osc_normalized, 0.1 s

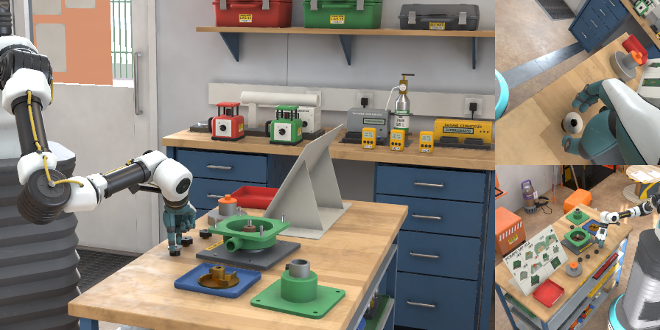R 333 -292 32, 0 0 -100, 50 86 0, 47, tips 15 16 124, 23 78 125, 6 78 125, -10 40 66, -21 40 59. Base. Camera -380 -1958 615, 48 86 -20, 87 -49 1

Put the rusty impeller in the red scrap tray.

[0.045, -0.020, 0.085, 0.000, -0.001, -0.064, 0.20, 0.003, 0.056, -0.009, 0.000, -0.025, -0.003, 0.000, -0.025, -0.006, 0.000, 0.000, -0.006, 0.000, 0.000, 0.000, 0.000, 0.000, 0.000]
